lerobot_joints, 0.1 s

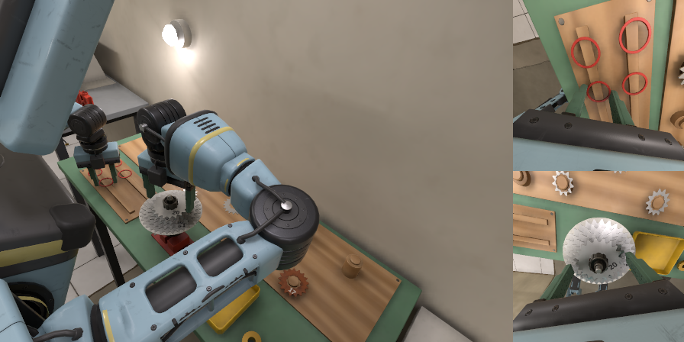R joints 122 15 -84 109 -81 95 -109, 391 -2 154, -2 1 -100, 39 -92 -1, 95. L joints 101 75 -87 133 80 -84 123, 359 318 20, 0 -1 -100, 90 -43 1, 41. Torso joints 415. Base. Camera 139 -455 652, 61 49 -62, 69 -72 10
{"right_j1.pos": 121.8, "right_j2.pos": 15.2, "right_j3.pos": -83.7, "right_j4.pos": 108.9, "right_j5.pos": -81.2, "right_j6.pos": 95.0, "right_j7.pos": -108.6, "right_grip.pos": 86, "left_j1.pos": 100.9, "left_j2.pos": 74.8, "left_j3.pos": -86.9, "left_j4.pos": 132.9, "left_j5.pos": 79.8, "left_j6.pos": -83.8, "left_j7.pos": 123.2, "left_grip.pos": 37, "t1.pos": 414.8, "forward.pos": 0.0, "left.pos": 0.0, "turn_left.pos": 0.0}

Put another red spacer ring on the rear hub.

{"right_j1.pos": 123.7, "right_j2.pos": 15.0, "right_j3.pos": -82.0, "right_j4.pos": 106.4, "right_j5.pos": -79.0, "right_j6.pos": 96.9, "right_j7.pos": -108.8, "right_grip.pos": 86, "left_j1.pos": 101.9, "left_j2.pos": 74.7, "left_j3.pos": -85.9, "left_j4.pos": 133.3, "left_j5.pos": 81.2, "left_j6.pos": -85.1, "left_j7.pos": 123.6, "left_grip.pos": 26, "t1.pos": 414.8, "forward.pos": 0.0, "left.pos": 0.0, "turn_left.pos": 0.0}
